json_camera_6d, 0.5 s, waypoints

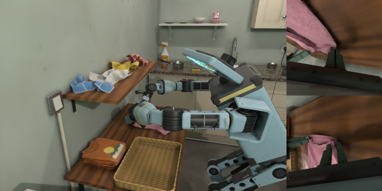R -30 124 1472, -43 89 -18, -7 17 98, 15. L -73 186 1333, -14 47 87, -87 37 -33, 2. Base. Camera 1491, -1 -93 -37
{"right": {"position": [-0.030, 0.124, 1.472], "rotation": [-0.902, -0.432, 0.013, -0.066, 0.166, 0.984], "gripper": 0.015}, "left": {"position": [-0.073, 0.186, 1.333], "rotation": [0.476, 0.804, -0.357, -0.869, 0.368, -0.331], "gripper": 0.002}, "base": [0.000, 0.000, 0.000]}

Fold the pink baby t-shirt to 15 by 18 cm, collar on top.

{"right": {"position": [-0.030, 0.125, 1.472], "rotation": [-0.902, -0.431, 0.015, -0.063, 0.166, 0.984], "gripper": 0.025}, "left": {"position": [-0.073, 0.185, 1.333], "rotation": [0.477, 0.803, -0.357, -0.868, 0.368, -0.332], "gripper": 0.000}, "base": [0.000, 0.000, 0.000]}
